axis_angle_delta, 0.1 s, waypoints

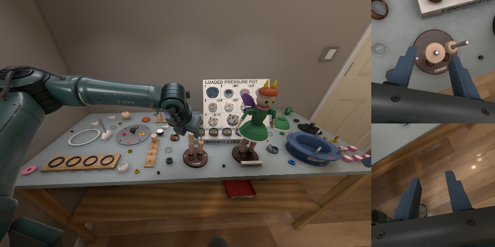R 435 -421 940, 31 1 -95, 1 -100 -1, 35. L 501 90 902, 48 -14 -87, -26 -97 1, 46. Base. Camera 116 20 1200, 82 19 -54, 22 -97 0

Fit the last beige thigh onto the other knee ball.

right position: 0.0 0.0 0.0; rotation: -0.18 0.54 0.82 0.3
left position: -1.3 1.3 2.6; rotation: 0.48 0.65 -0.59 0.1
